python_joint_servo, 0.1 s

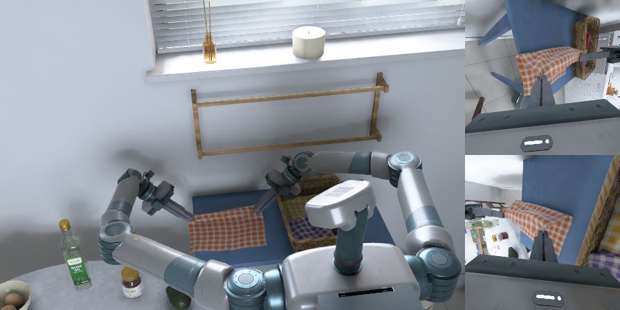R joints 91 16 -101 80 121 -45 50, 658 138 93, -4 67 -74, 0 -74 -68, 2. L joints 85 57 -92 65 136 -83 0, 655 392 93, -5 -71 -71, 0 -71 71, 2. Torso joints 604. Base. Camera -752 311 1364, 81 -5 -58, -10 -99 -5
right.servo_j([1.594, 0.271, -1.755, 1.399, 2.110, -0.784, 0.867])
right.gripper.move(0.002)
left.servo_j([1.491, 1.003, -1.609, 1.131, 2.368, -1.444, 0.006])
left.gripper.move(0.002)
torso.move(0.604)
base.move(0.000, 0.000, 0.000)

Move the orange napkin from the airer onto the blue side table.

right.servo_j([1.586, 0.282, -1.784, 1.454, 2.105, -0.761, 0.887])
right.gripper.move(0.000)
left.servo_j([1.463, 1.036, -1.614, 1.188, 2.366, -1.442, 0.000])
left.gripper.move(0.000)
torso.move(0.607)
